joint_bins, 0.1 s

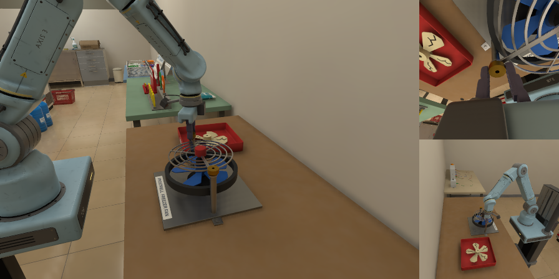R joints 5 29 18 112 -25 48 34, 517 65 140, 0 0 -100, -45 -89 0, 26. Torso joints 522. Base. Camera 356 -621 429, 28 87 -41, 95 -31 -2

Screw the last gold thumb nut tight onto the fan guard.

123 128 120 127 134 127 167 57 128 128 128 128
